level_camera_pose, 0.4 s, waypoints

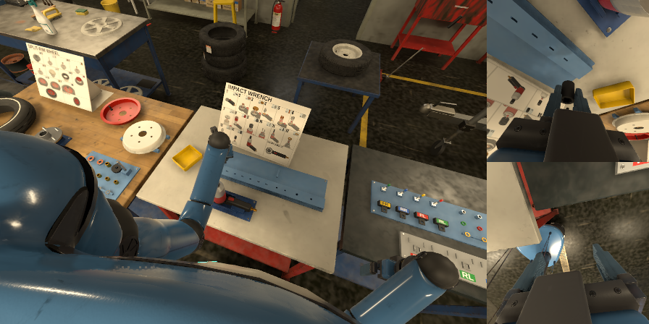R 446 747 52, 0 100 0, 94 0 -34, 94. L -91 762 526, -5 94 35, -99 1 -16, 26. Base. Camera 1723, 1 83 55, 100 -1 0
R611687263500600500594500466094 L477691382495594535401501484026 B500500500

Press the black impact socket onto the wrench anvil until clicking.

L476670355495594534401500483000
